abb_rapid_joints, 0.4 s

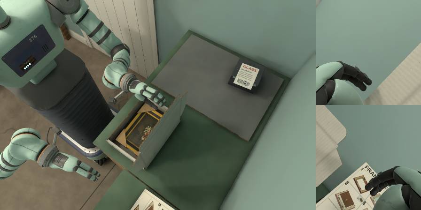R joints 39 40 -12 122 45 -84 57, 570 -200 222, 57 10 -82, 81 14 57, 58, tips 13 4 105, 18 74 105, 4 74 105. L joints 43 15 -24 108 -22 -61 67, 623 88 269, 91 0 -41, -41 -1 -91, 58, tips 13 -4 105, 18 -74 105, 3 -74 105. Torso joints 256. Base. Camera 836 -151 925, -29 33 -90, 81 58 -5
T_ROB_R: MoveAbsJ [38.7,40.0,-11.7,122.1,44.7,-84.3,57.2], vmax, fine, tool0;
T_ROB_R: g_MoveTo 57.7;
T_ROB_R: Set_thumb [13.0,4.1,104.7];
T_ROB_R: Set_index [17.6,74.5,105.5];
T_ROB_R: Set_middle [3.5,74.4,105.3];
T_ROB_L: MoveAbsJ [43.1,14.6,-24.4,107.8,-21.6,-61.2,67.3], vmax, fine, tool0;
T_ROB_L: g_MoveTo 57.9;
T_ROB_L: Set_thumb [12.6,-4.0,104.7];
T_ROB_L: Set_index [17.9,-74.4,105.2];
T_ROB_L: Set_middle [3.3,-74.4,105.1];
Set_torso [255.9];
Set_base [0.0,0.0,0.0];

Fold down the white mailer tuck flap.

T_ROB_R: MoveAbsJ [40.9,46.0,-13.1,117.4,55.0,-72.8,41.6], vmax, fine, tool0;
T_ROB_R: g_MoveTo 57.6;
T_ROB_R: Set_thumb [13.3,4.1,104.7];
T_ROB_R: Set_index [17.6,74.1,105.5];
T_ROB_R: Set_middle [3.5,74.2,105.3];
T_ROB_L: MoveAbsJ [46.3,14.9,-24.1,98.9,-26.7,-54.7,71.3], vmax, fine, tool0;
T_ROB_L: g_MoveTo 58.0;
T_ROB_L: Set_thumb [13.2,-4.1,104.7];
T_ROB_L: Set_index [17.8,-74.2,105.1];
Set_base [0.0,-0.1,0.0];
